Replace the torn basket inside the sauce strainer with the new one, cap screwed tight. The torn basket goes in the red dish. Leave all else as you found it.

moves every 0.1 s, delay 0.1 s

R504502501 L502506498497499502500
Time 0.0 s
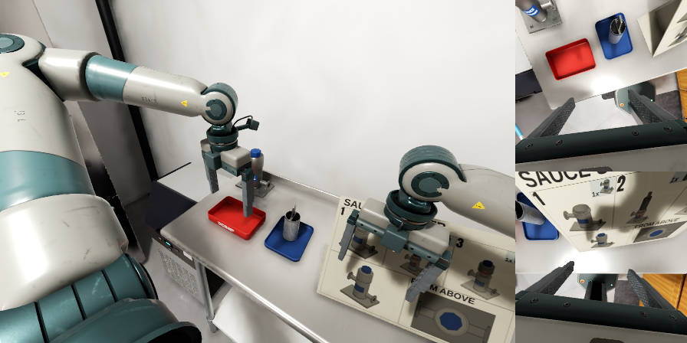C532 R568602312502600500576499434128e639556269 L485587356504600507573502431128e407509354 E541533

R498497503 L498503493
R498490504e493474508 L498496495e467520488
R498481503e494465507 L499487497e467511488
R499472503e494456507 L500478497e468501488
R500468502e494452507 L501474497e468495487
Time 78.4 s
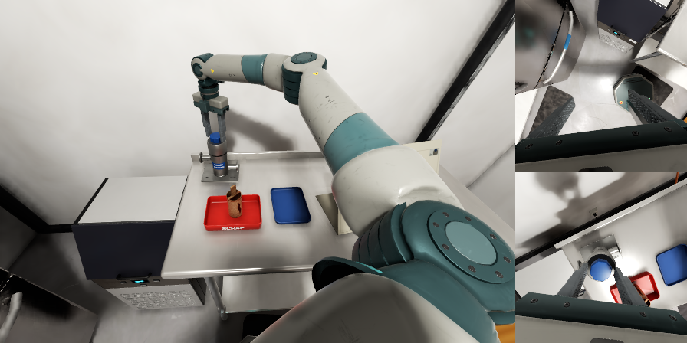C543 R460610424500600500595500468063e535540385 L382583232496600503579502561128e375498157 E460544

R498502503499471500500
R498502503
R498502503499497500460
R498503503500500500460
R498502503500500500460
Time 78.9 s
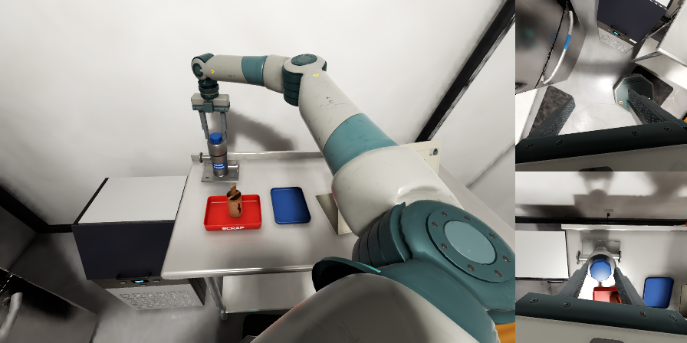C543 R460610425500600500600500493050e535541385 L382583232496600503579502561128e375498157 E460544

R499502503500500500490
R499502503499504500490
R499502503499524500490
R499503503499546500500e491484497
R499503503500564500500
R499503503500571500500
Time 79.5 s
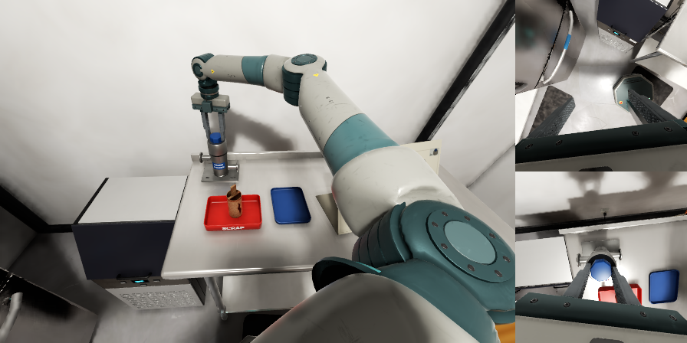C543 R460610425500600500596500473050e535541385 L382583232496600503579502561128e375498157 E460544

R499503502500574500500
R499503502500574500500
R499503502500574500500e491482497
R499503502500574500500
R499503502499574500500
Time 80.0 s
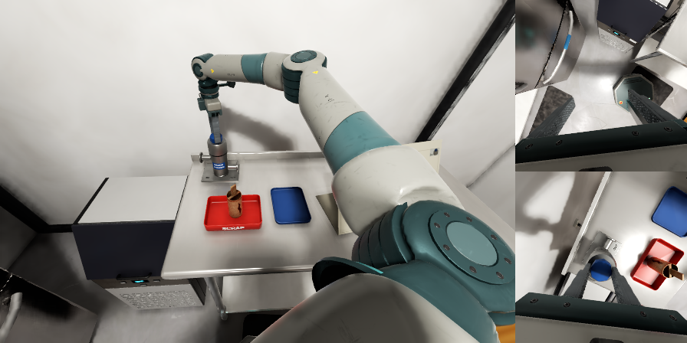C543 R460610424500600500517500402050e535538384 L382582232496600503579502561128e375498156 E460544

R500503502499575500500
R500503502499575499500
R500503502499575499500e490480495
R500503502499574499500
R499503502499574500500
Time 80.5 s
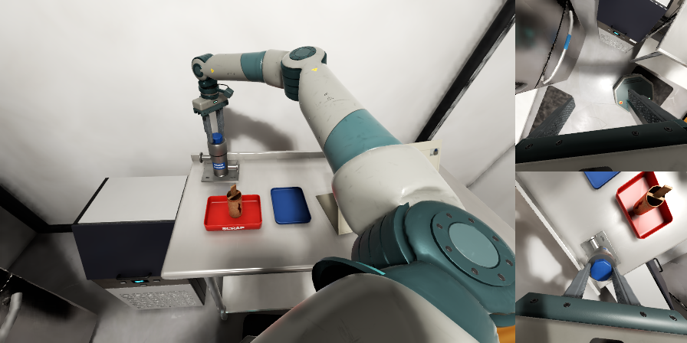C543 R460610425500600500431500428050e535537384 L382582232496600503579502562128e375498156 E460544

R499503502499574500500
R499503502499575500500
R499503502499575500500e489479495
R499503501499574500500
R499503501499574500500
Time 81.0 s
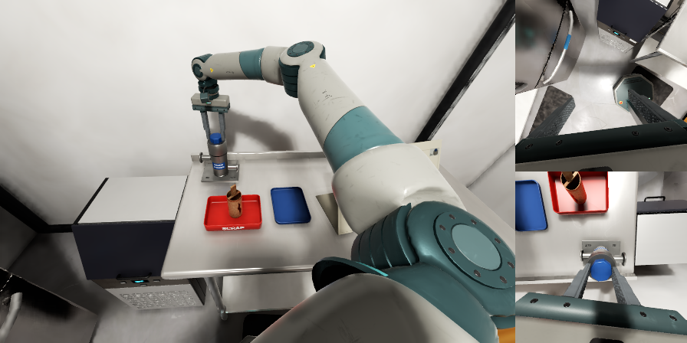C543 R460611425500600500403500524050e534535384 L382582232496600503579502561128e375498156 E460544

R499503502499574500500
R499503502499574500500
R499503502499571500500e488476493
R499503502500551500500
R499503502499529500500
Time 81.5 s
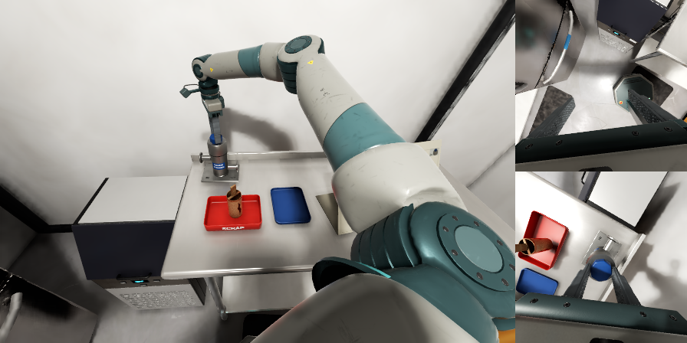C543 R460611425500600500470500596050e533532383 L382583232496600503579502561128e375498156 E460544

hold
hold
hold
hold
R498502502499493499513
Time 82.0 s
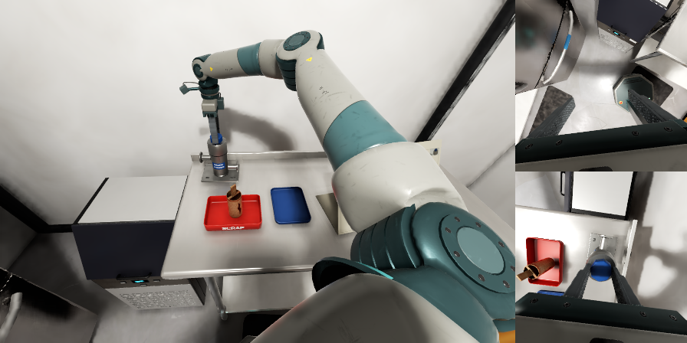C543 R460611425500600500496500600050e532530383 L382582232496600503579502561128e375498156 E460544

R498502502499483499500
R498502502499464499500
R498502503500446500500
R498503503499433501500
R498502503499428501500
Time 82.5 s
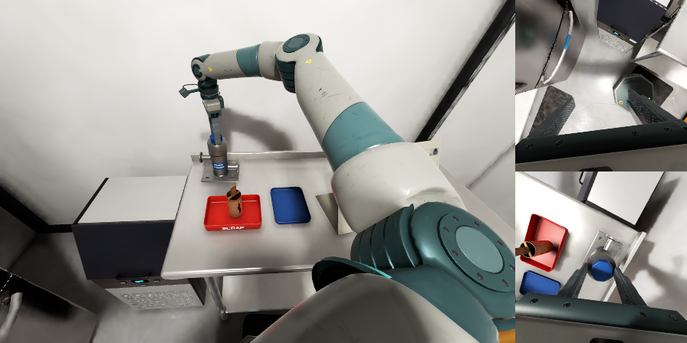C542 R460611424501600500456500590063e532531383 L382582232496600503579502561128e375498157 E460544

R499502503499426500500
R499502503500426500500
R498502503500425500500
R498502503499425501500e494492498
R498503503499425501500
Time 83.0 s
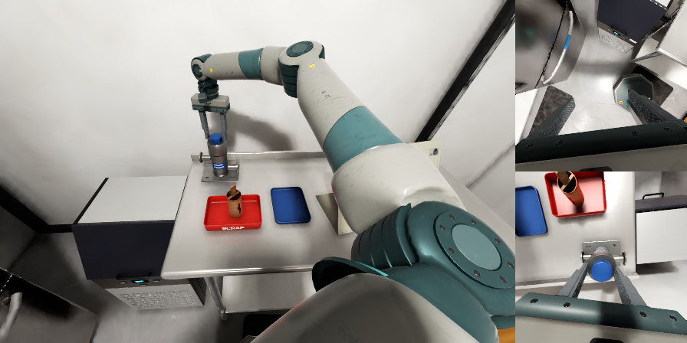C543 R460611424501600500400501508063e533535384 L382582232496600503579502561128e375498157 E460544

R498503503499426501500
R498503503499426501500
R498502503499426500500
R499502503500425500500
R498502503500425500500e495490497
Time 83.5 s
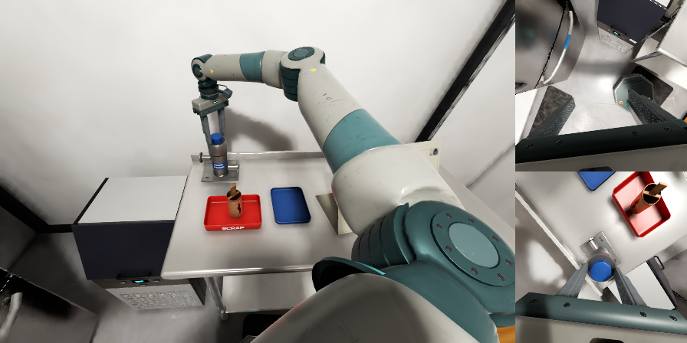C543 R460611424501600500451500413063e534538384 L382582232496600503579502561128e375498157 E460544

R499502503499425501500
R499502503499426500500
R499503503499426500500
R498503503499426500500
R498502503499425500500
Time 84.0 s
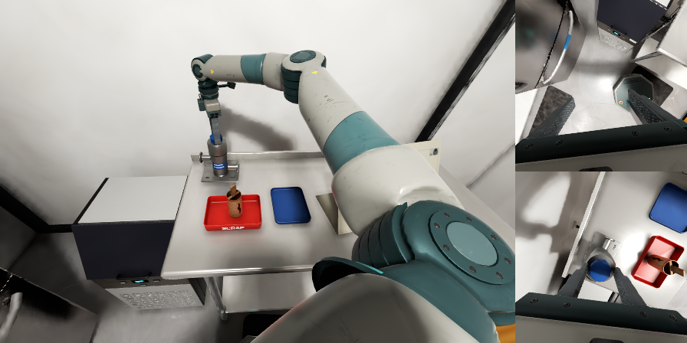C543 R460611424501600500542500409063e534539385 L382582232496600503579502561128e375498157 E460544

R498502503499425500500e491491498
R498502503499425500500
R499502503499430500500
R499503503499449500500
hold
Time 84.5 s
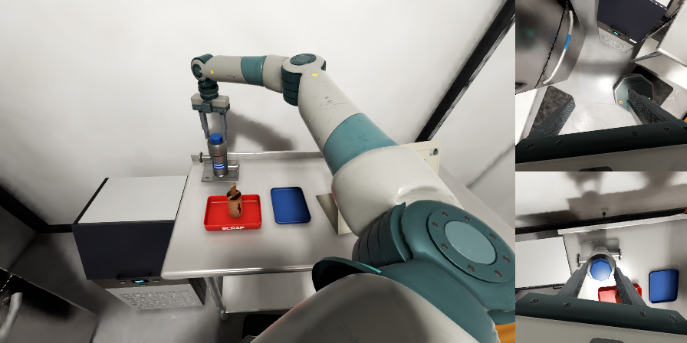C543 R460611424501600500600499495063e535541385 L382582232496600503579502561128e375498157 E460544

R498503503499489500500
R498502503500497500460
R498502502500499500460
R498502502500500500460
R499502502499500500490
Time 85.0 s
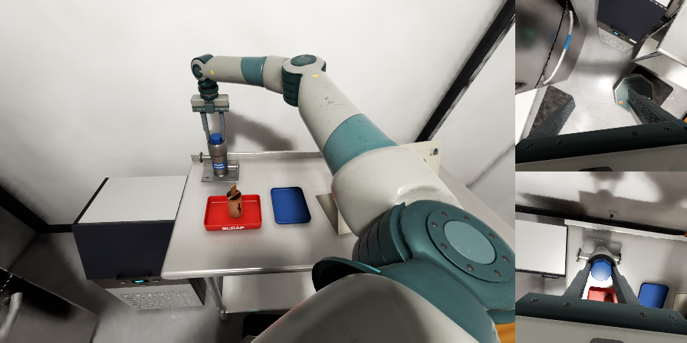C543 R460611424501600500600499505050e535541385 L382582232496600503579502561128e375498156 E460544

R499502502499504500490
R499502502499522500490
R499502503500544500500
R499502503500561500500e492483497
R499502502500569500500
R499502502500571500500
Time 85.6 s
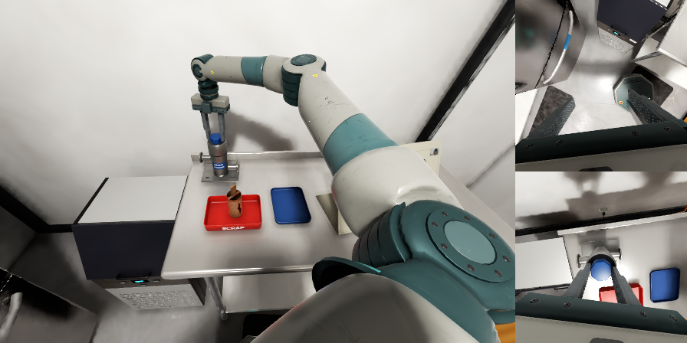C543 R460611424501600500591499460050e535540384 L382582232496600503579502561128e375498156 E460544

R499502502500571500500
R499502502500572500500
R500502502500572500500e492482497
R500502502500572500500
R500502502500571499500
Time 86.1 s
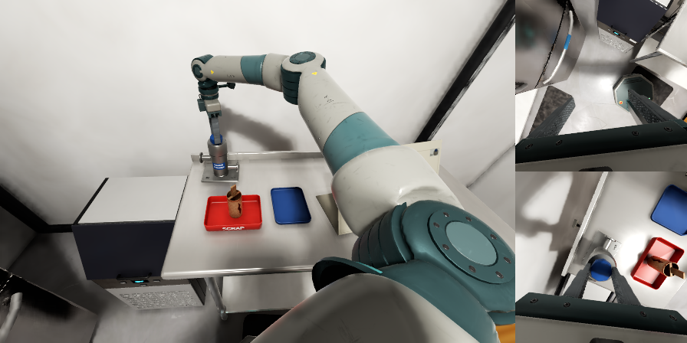C543 R460611424500600499526499403050e535540384 L382583232496600503579502562128e375498156 E460544

R500502502500571499500
R500502502500571499500
R500502501500572499500
R500502501500572499500e489479496
R500502501500572499500
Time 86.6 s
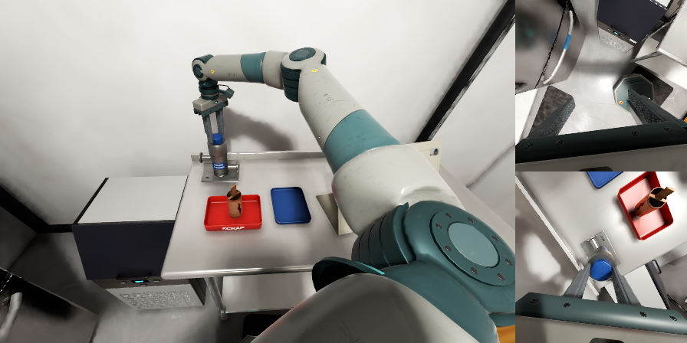C543 R460611424499600500433499426050e535538384 L382582232496600503579502562128e375498156 E460544

R500502501499571499500
R499502501499571499500
R499502501499572499500
R499502501499572499500
R499502501499572499500e486478494
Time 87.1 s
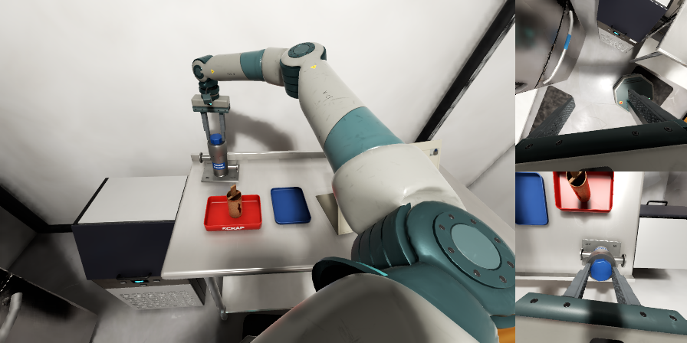C543 R460611425499600501403499526050e534535384 L382583232496600503579502562128e375498156 E460544

R499502501499571499500
R499502501499568499500
R499502501499549499500
R498502501499529500500
hold
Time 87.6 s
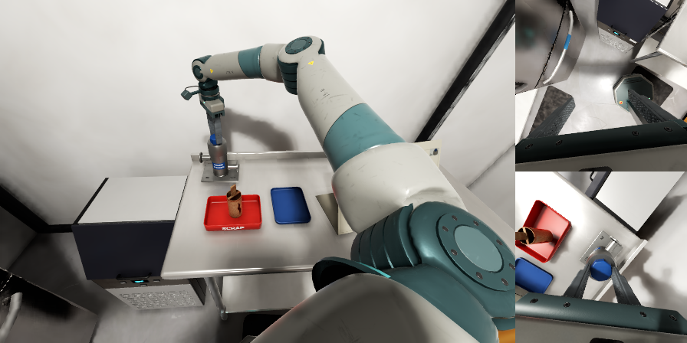C543 R460612425500600501454499589050e533532383 L382583232496600503579502562128e375498156 E460544

hold
R499502502499504500500
hold
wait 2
R499502502499503500527
R499501502
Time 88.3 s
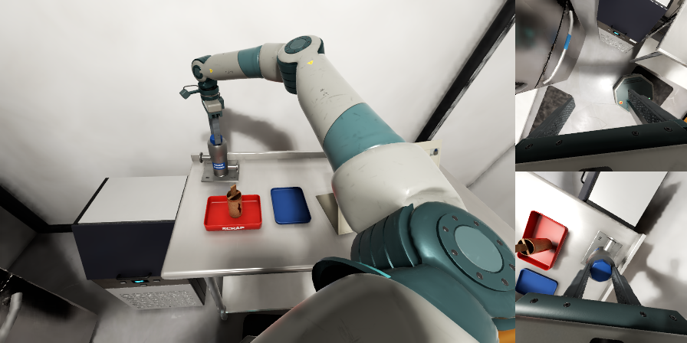C543 R460612424500600500461500592052e533532383 L382583232496600503579502562128e375498156 E460544

R499500502
R498498503
R498494503
R498487504
R500475504
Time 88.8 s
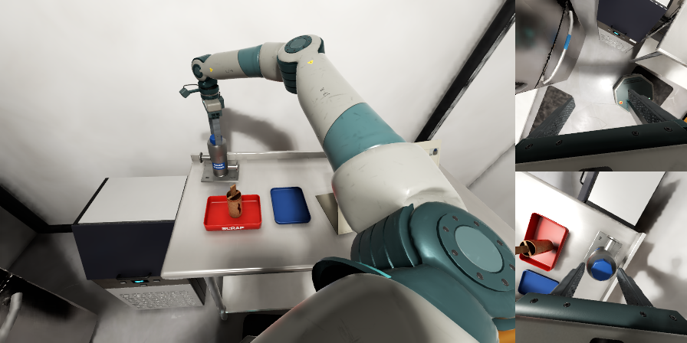C543 R460610424500600500464500593077e533531383 L382583232496600503579502561128e375498157 E460544

R505465505
R518460509
R532461513
R544466517
R549472519e529469495
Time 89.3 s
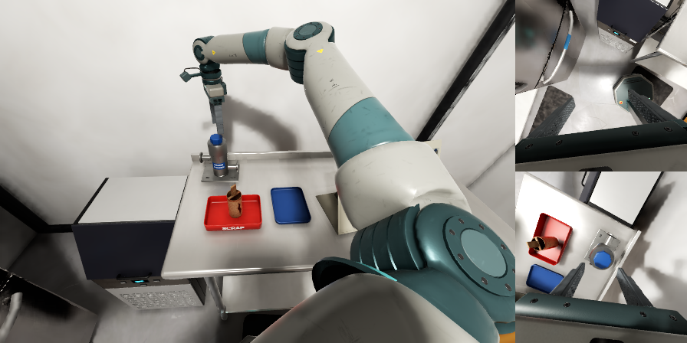C542 R467595426500600500464500593077e541524383 L382583232496600503579501561128e375498157 E460544

R546479519
R539483517
R528488514
R519492511
hold
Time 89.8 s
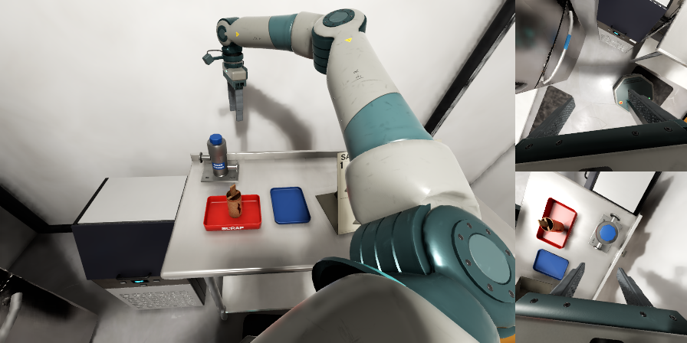C543 R482587431500600500464500593077e550521382 L382582232496600503579502561128e375498156 E460544

hold
R500502504
hold
hold
hold
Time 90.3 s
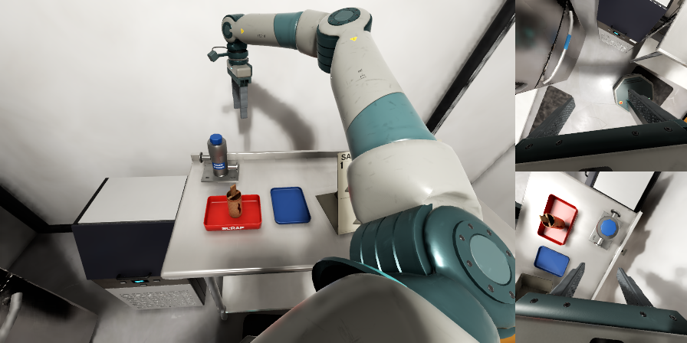C543 R485585433500600500464500593077e552520382 L382582232496600503579502561128e375498156 E460544

hold
hold
hold
hold
hold
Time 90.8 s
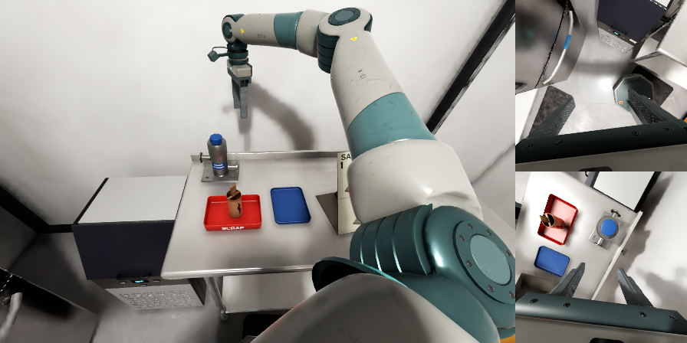C543 R485585433500600500464500593077e552520382 L382582232496600503579502561128e375498157 E460544

done
